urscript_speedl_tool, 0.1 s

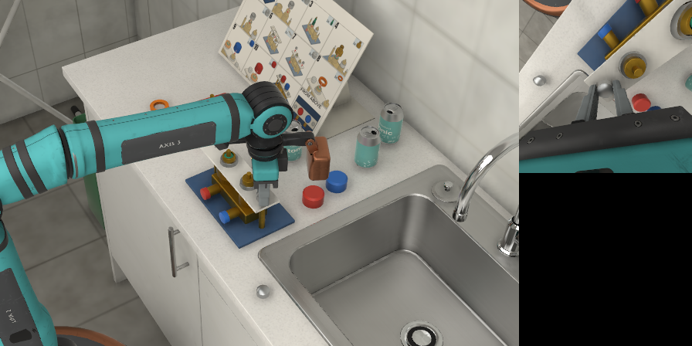R 26 1227 1171, 0 100 0, -7 0 100, 25. Camera 1335, 1 71 71, 100 -2 0

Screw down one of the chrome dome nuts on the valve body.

speedl(in_tool([0.003, -0.002, 0.001, 0.00, 0.00, 2.11]), a=5)
rq_move(255)
